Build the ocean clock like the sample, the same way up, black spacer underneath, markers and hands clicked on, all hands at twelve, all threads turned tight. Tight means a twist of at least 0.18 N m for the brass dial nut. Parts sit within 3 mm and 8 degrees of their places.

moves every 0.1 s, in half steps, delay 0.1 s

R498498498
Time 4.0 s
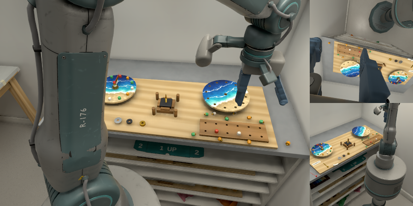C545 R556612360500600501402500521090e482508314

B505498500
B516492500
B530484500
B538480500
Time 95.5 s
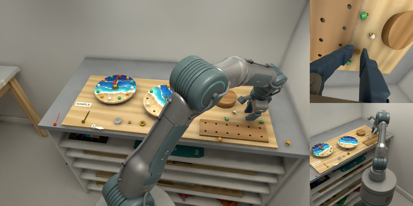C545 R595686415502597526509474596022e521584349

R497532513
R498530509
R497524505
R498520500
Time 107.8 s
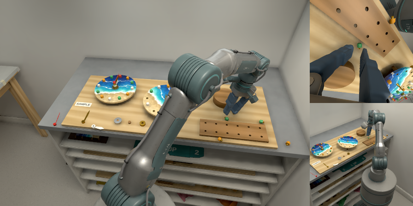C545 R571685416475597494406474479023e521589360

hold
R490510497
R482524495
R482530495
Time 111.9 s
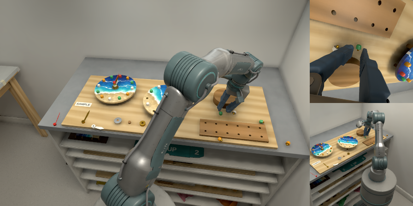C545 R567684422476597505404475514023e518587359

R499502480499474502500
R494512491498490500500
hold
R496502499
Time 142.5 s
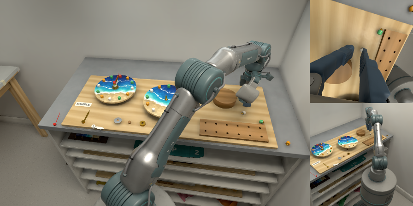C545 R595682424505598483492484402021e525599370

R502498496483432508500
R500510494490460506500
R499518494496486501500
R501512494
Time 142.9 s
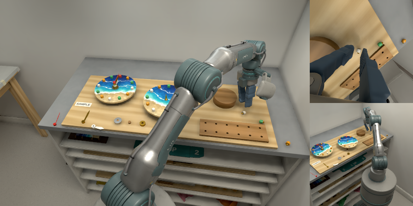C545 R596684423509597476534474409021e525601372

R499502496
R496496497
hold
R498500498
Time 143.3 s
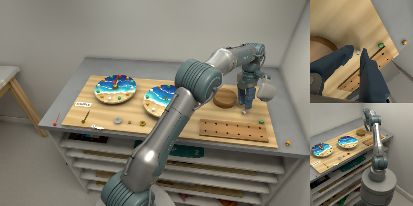C545 R596685422509597476533474409021e525601372

R500512492500498500500
R503524486500496500500
R503530486500494500500
R501530488
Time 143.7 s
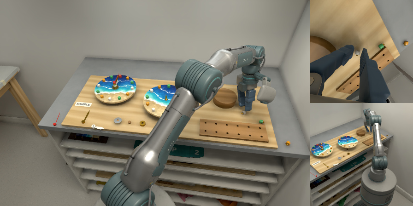C545 R597689421509597476535474410021e526601371

R499526494
R498520498
R498510500
R499506498
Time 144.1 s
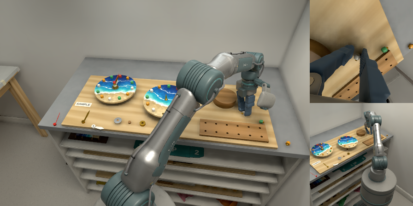C545 R597694420510597476536474410020e527602371

R499506498500500500491
hold
hold
hold
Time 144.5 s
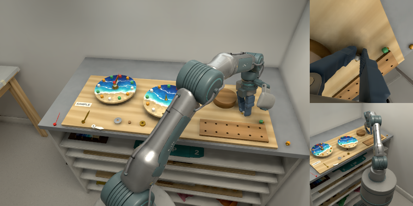C545 R597694420510597476536474410014e527602371

hold
R499502498500500500496
hold
hold
R499484498
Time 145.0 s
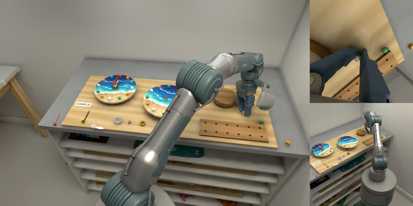C545 R597694420510597476536474410014e527602371

R495464497502504500500
R474450498511532505500
R449450501519564508500
R429458501520586515500
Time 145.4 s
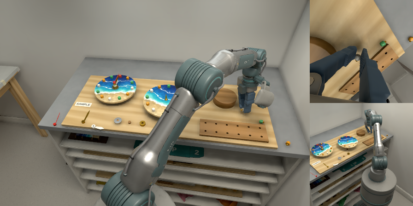C545 R592686420502598482515482403014e525597368

R420466501519596523500
R422472501515600529500
R426476502510600535500
R428478504502598539500
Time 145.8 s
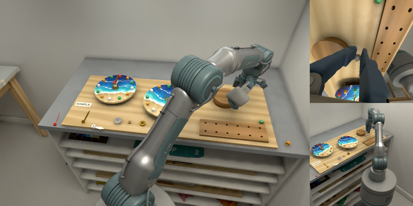C545 R577680421477597501448488415014e522591360

R431480503496596544500
R433480503492594548500
R437480504489592552500
R439480504482588558500
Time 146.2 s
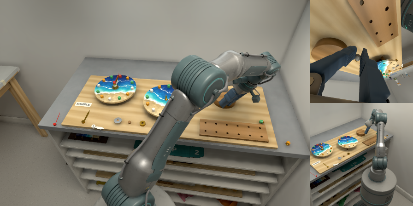C545 R563677422453586521414460468014e522588354

R440482502478584561500
R439482503475580565500
R442482502472576568500
R443482502469570571500
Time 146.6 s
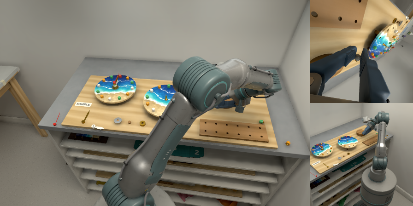C545 R551673423435564541441424526014e523586350

R443482502465564573500
R443484503462560575500
R445484503463556580500
R444484500461550583500
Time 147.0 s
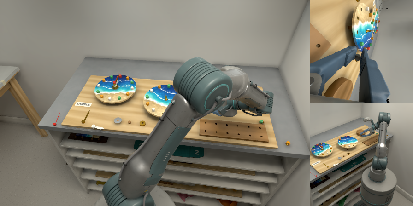C545 R539670423429538559509421561014e523585347

R441488500459544584500
R438490502459540586500
R438494502459536585500
R449502501461528578500
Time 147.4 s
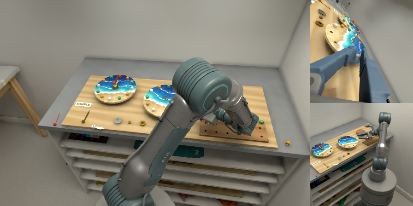C545 R527669424434513574568467566014e522584347

R462512498468520563500
R480520499482510537500
R491522497
R498514499
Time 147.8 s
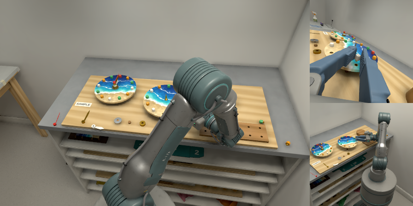C545 R522673424439504579579500562014e524586349

R498504499500500500500
hold
hold
R499502502501500498500
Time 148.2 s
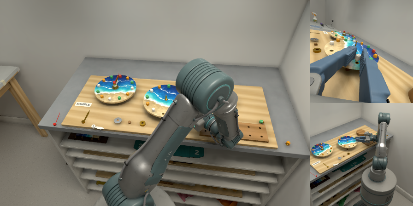C545 R522674424439504579579501561014e525587349

R499506504
R499508504
R496506502
R496506499
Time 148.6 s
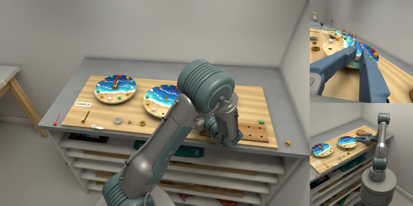C545 R522676425439504579579500561014e526588351

R497504498
R498502499
hold
hold
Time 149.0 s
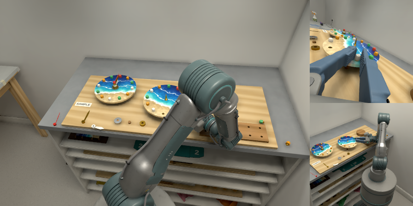C545 R522677425439504579579500561014e526589351

hold
R505498507500506500500
R512498514500514500500
R516496522500518500500
R516496529500520500500
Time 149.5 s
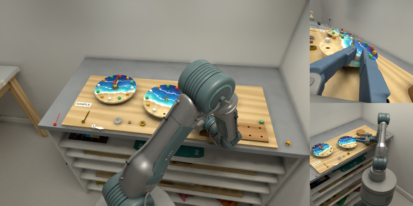C545 R524677427444504583583500556014e526588351

R515498532500522500500
R514498532500522500500
R509496525500518500500
R505496518501514498500
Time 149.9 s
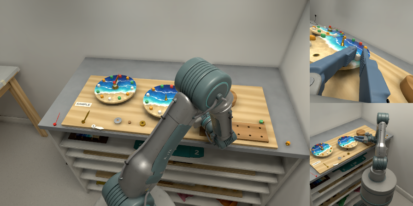C545 R528677434457504590590501543014e523587353

R501498507
R497498501500502500500
hold
hold
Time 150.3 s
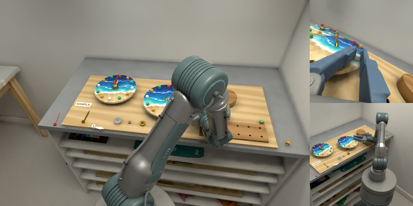C545 R528677436461504592592500539014e522587353

R498496499
R498494499500500500510
R498496499500500500507
hold
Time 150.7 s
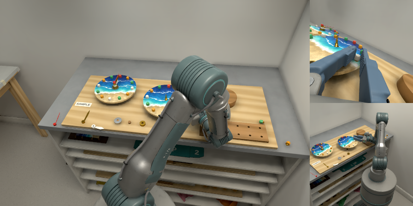C545 R528676436461504592592500539024e522587353

hold
R498494499
R501478498502500496500
R510464496500500489505
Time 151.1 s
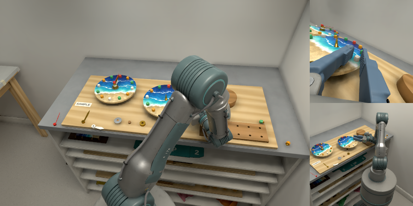C545 R529675436461504592592499539021e521586352

R541464477500500471500
R575476456499502453500
R602490438496500440496
R612500431491496428500
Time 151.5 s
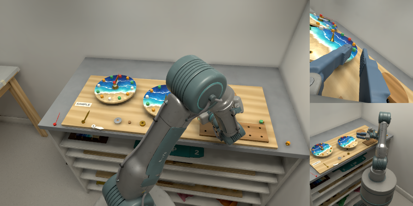C545 R543670428464517592588472539025e519580342

R616508428486492418500
R616512425482488414500
R617516425477480411500
R618518425471476411500
